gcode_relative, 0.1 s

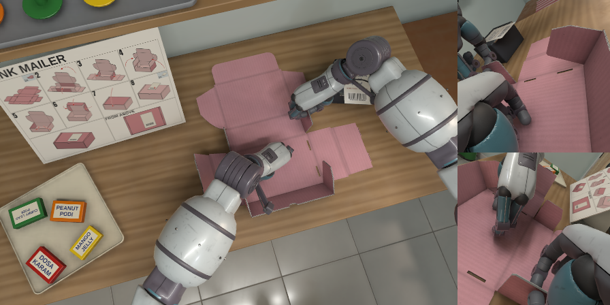R 935 -115 49, -1 -1 -100, 5 100 -1, 0, tips 25 46 132, 30 65 135, 9 54 87. L 815 26 10, 1 0 -100, -46 89 -1, 35, tips 22 -20 140, 23 -97 141, 8 -54 93. Camera 619 224 1007, 26 -10 -96, -29 -96 2

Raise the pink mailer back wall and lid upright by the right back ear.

T1 G91 G1 X0.0 Y0.0 Z0.0 A0.0 B0.0 C0.0 S0.1
T1 M100 (middle) 0.0 0.3 -1.5
T2 G91 G1 X0.0 Y0.0 Z0.0 A0.0 B0.0 C0.0 S40.0
